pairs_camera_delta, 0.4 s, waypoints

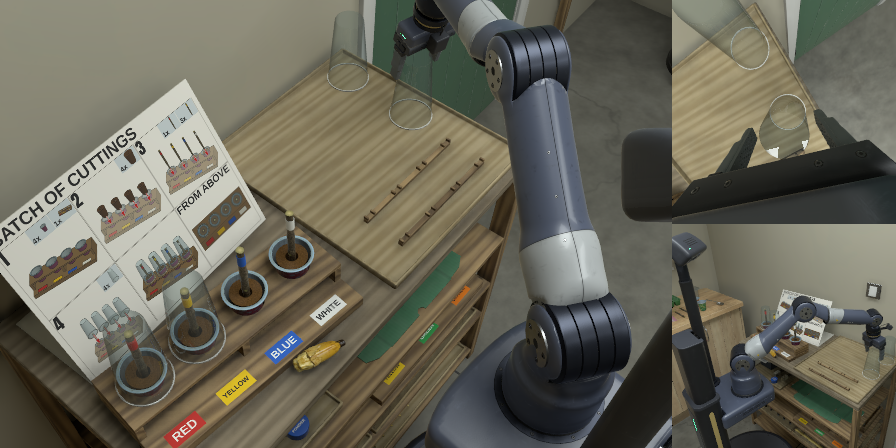R 153 -310 1500, -12 46 88, 82 -45 35, 84. Base. Camera 1139, 1 -61 -79

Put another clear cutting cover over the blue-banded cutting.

position x=+1 y=+0 z=+1 grip=-26 | base forward=+0 left=+0 turn_left=+0.0
